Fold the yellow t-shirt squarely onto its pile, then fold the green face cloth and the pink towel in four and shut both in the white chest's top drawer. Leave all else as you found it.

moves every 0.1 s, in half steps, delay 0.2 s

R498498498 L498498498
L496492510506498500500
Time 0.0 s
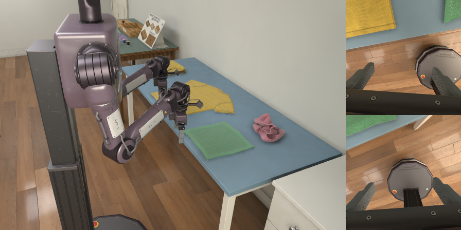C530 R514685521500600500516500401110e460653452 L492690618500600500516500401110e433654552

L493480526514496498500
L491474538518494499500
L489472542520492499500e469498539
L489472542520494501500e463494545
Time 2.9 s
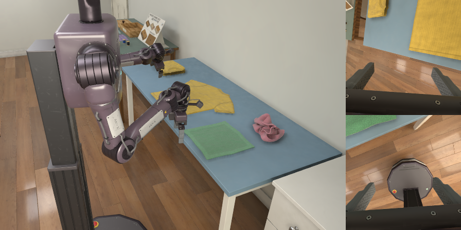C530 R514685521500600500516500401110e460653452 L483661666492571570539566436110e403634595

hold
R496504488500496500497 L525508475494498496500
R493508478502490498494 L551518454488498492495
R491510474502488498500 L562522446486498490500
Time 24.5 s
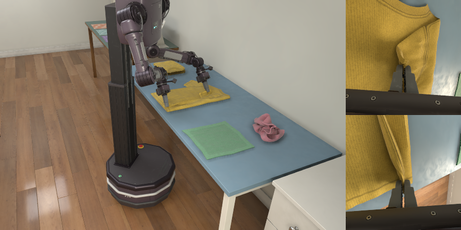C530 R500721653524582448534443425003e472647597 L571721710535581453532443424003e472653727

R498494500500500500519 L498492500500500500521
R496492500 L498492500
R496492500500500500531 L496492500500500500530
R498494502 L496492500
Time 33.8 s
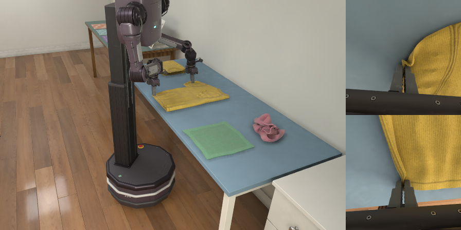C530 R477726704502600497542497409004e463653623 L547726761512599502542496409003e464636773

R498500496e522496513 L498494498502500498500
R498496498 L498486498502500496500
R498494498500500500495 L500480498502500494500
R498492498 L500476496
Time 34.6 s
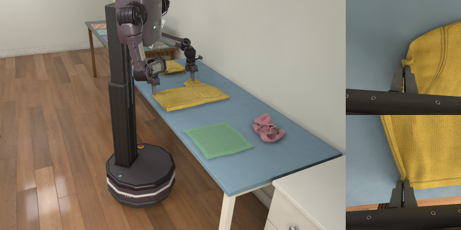C530 R477723703501600497542497409002e465653625 L548719759517598504542497409003e461635773

R502484490 L509460476510498496500
R504482488 L511458472512498498500
R504482486 L513456466514500498500
R504482484 L515456462516500498500
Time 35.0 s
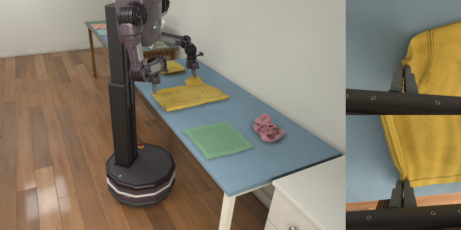C530 R478719701501600497542497409002e460653624 L551709754520597513543503410003e461637771

R507482482504500502500 L517458456514498500500
R507482480510500504500 L519460453514498500500
R507484478514500506500 L520462449514498502500
R507484476516500506500 L522464447514498504500
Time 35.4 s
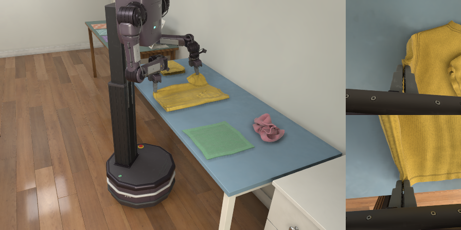C530 R480716698500600501542501409002e455654622 L554701745520595522544511411003e466645759

R509486476516500506500 L524470447512498506500
R509490478514500506500 L524478447512498506500
R509494480514500506500 L524492447514498506500
R509498478516500508500 L524504447514498506500
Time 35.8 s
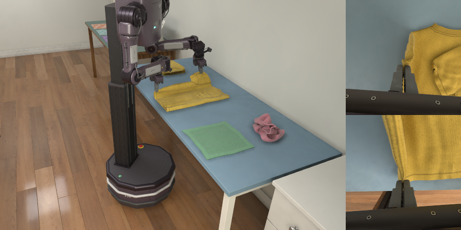C530 R482713692494599514541515410002e451654616 L561694732515593532544523413003e474652742

R509502478516500508500 L524512447512498506500
R507506478516500506500 L522518447510498506500
R507508478514500506500 L520522449508498508500
R507510480514500506500 L517526452508498510500e557498468
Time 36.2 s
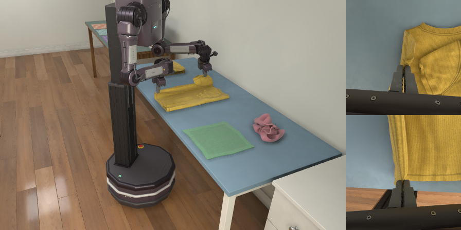C530 R484713688489596524540526412002e450653608 L566697722510591540544532416002e487653739

R504510484514500506500 L515530456508498510500
R504510484514500506500 L515532460508498510500
R504512486514500506500 L515532466508498510500
R504512488514500504500 L513532470508498510500
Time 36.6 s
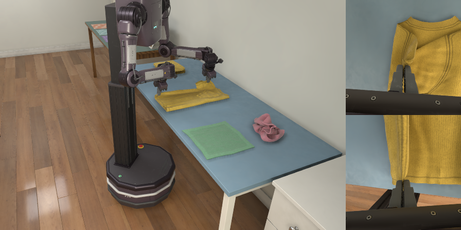C530 R486716684483592535539539416002e450651601 L570705711501588547542542420002e499652733

R502512490514500504500 L509532474508498508500
R500512492512500504500 L507530480506498508500
R500510494512500504500 L504528484506498508500
R500508496512500504500 L502526488506498508500
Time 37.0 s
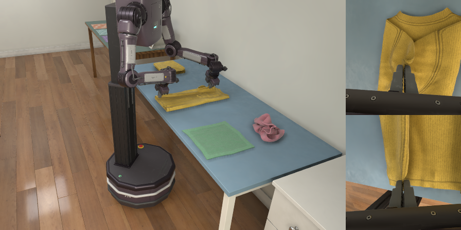C530 R487718682480588543537547420002e449650598 L573711706494586552541549423002e510650729

R500510496510500504500 L502524492506498506500
R500508498508500504500 L502520494504498506500
R498506498508500504500 L500516496504498506500
R498504500506500504500 L498512498504500504500
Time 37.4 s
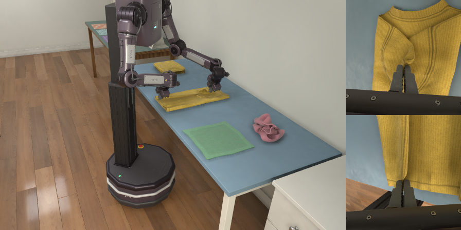C530 R487720681477584549536554424002e449649597 L574717704489583555539555426002e516647726

R498502500504500502500 L498504500502500502500
hold
hold
hold
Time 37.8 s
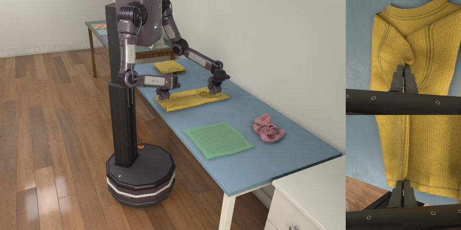C530 R487721681476582552535558426002e449649597 L574719704486581556538557427002e519646724

hold
R498500500500500500510 L498498500502500500510
R498498500500500500508 L498496500502500500509
R498494500500500500519 L498494500500500500520
R498492498 L498492500
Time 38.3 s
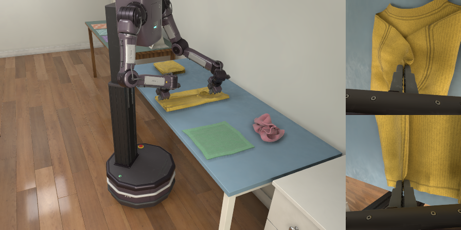C530 R487721681476582552535557426004e449649597 L574719704486581557538557427002e519646724

R498494498500500500521 L498490498500500500528
R500494498 L498492498
R500494498500500500512 L498492498500500500516
R502492496498500498500 L500492494498500500500
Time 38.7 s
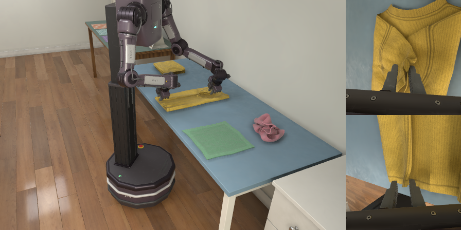C530 R487719681476582552535557426032e449649596 L574717703486581557538557427033e518646724

R504492492496500498500 L504492490496500498500
R506492484496500498500 L507490482494500496500
R509494480496500498504 L509490474494500496504
R511494476496500498500 L511490470494502498500
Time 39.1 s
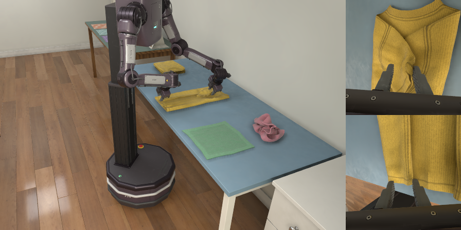C530 R489718679477583550535555425034e449649595 L575716701487583554539555426036e518646723

R513492472496500498500e519492479 L511490468494502498500
R513492472496500498500e527486469 L511490470494500498500
R511492474496500498504e527484469 L509492474494500498504
R507492476496500498500e521486473 L507490482494500496500
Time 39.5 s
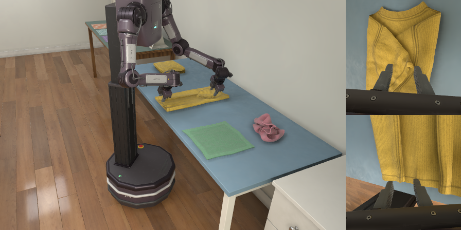C530 R492716673478585548536553423038e452647590 L578714694489585551539551423040e520645720

R505494480496500498500e517488478 L502490488492502496500
R500492484492496496500e517490482 L496492494486508496500
R500490486490492492500e518490487 L490492500482516495500
R496492486490490490500e514492488 L484492504480520493500
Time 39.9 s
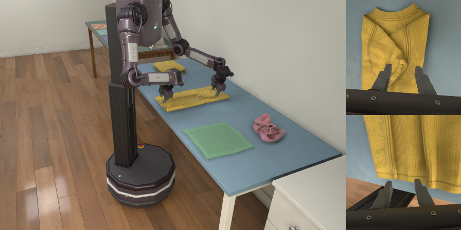C530 R493715668479587544538548421042e456644585 L579712691493589545538544419044e518646720

R494490486490488490500 L480492501478520493500
R492490486488488492500 L474492501478520493500
R492490486488490492500e514492490 L470492501480520493500
R490492490490490490500e516488486 L466492501480520493500
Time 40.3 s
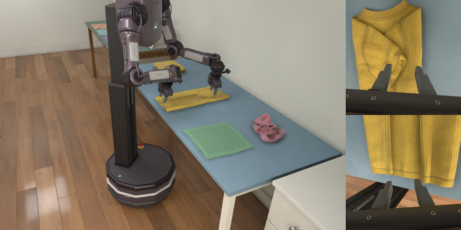C530 R492713664483592535548539421042e458643583 L575710691504595530526528408044e508651727

R488492488490490490500e516490488 L464492499478520493500
R488492490488490492500e516492492 L462494499478520495500
R486494490488488492500e516492494 L462494501480520495500
R488496492490488492500e516494494 L462496501480520493500
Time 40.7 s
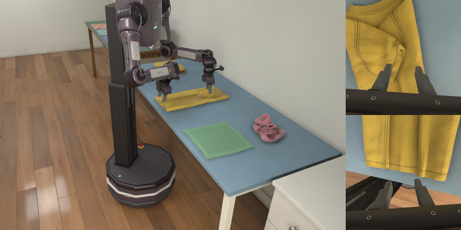C530 R490711662488596525558527423042e461640580 L566709691512599511510509401044e496653734

R490496494490490492500e516496494 L460498501480520493500e484492566
R490498494492490492500e512496496 L460498499488526498500e489492548
R490498494496488496500 L462500499498534502500e478498515
R488500494496488498500 L460502499504538502500e468502499
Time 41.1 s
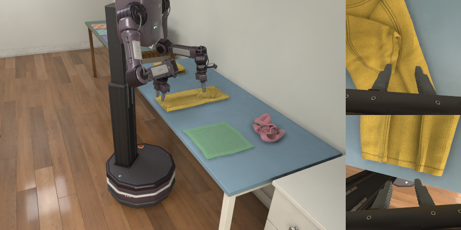C530 R488710660492598518564519426042e464639579 L559708691516599498495499400044e491652747

R486500494496490498500e512494496 L458500499504536502500e464502497
R486500494498490498500e516490492 L456498499504536502500e464500497
R490500494498488496503e514490492 L456498501504538502500e466498501
R488500496496488496500e508494496 L456500501504538502500e472496505
